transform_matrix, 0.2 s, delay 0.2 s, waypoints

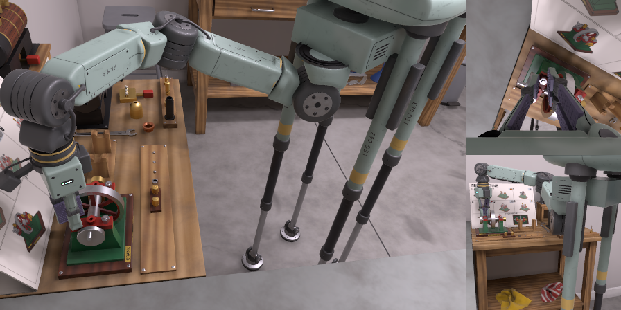R 824 -58 115, 0 0 -100, -11 -99 0, 14. Base. Camera 955 425 666, -56 -51 -65, -73 68 9
matrix: 0.994 -0.113 -0.001 0.824 -0.113 -0.994 0.004 -0.058 -0.002 -0.004 -1.000 0.115; gripper: 0.014
base: 0.000 0.000 0.000

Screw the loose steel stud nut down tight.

matrix: 0.793 -0.609 0.002 0.823 -0.609 -0.793 0.004 -0.060 -0.001 -0.005 -1.000 0.115; gripper: 0.010
